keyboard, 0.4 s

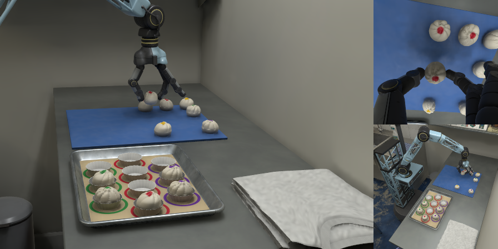R -117 427 1705, 3 100 2, 94 -3 35, 46, tips 0 -37 176, 30 112 167, 0 32 178, -30 111 168. Base. Camera 523, 1 30 95, 100 -3 0

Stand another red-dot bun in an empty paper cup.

> d2 s52 q4 x15
